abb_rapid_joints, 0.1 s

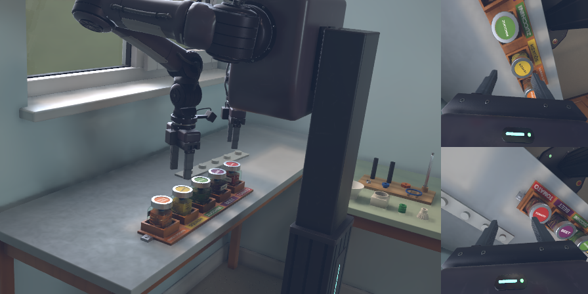R joints 75 80 -99 130 -73 -17 100, 306 -296 966, 0 0 -100, -62 78 0, 68. L joints 96 14 -120 123 -63 -10 -103, 287 37 961, 0 0 -100, -88 48 0, 68. Torso joints 853. Base. Camera -394 1101 1421, 45 -84 -29, -87 -49 9
T_ROB_R: MoveAbsJ [75.2,79.6,-98.9,130.2,-73.2,-16.9,99.8], vmax, fine, tool0;
T_ROB_R: g_MoveTo 67.7;
T_ROB_L: MoveAbsJ [96.3,13.8,-119.6,123.1,-62.6,-9.6,-103.3], vmax, fine, tool0;
T_ROB_L: g_MoveTo 67.9;
Set_torso [852.9];
Set_base [0.0,0.0,0.0];

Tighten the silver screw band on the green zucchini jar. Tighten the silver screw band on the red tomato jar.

T_ROB_R: MoveAbsJ [75.5,82.0,-97.6,124.9,-72.7,-14.1,68.9], vmax, fine, tool0;
T_ROB_L: MoveAbsJ [95.2,24.3,-120.1,126.4,-64.0,-12.3,-83.1], vmax, fine, tool0;
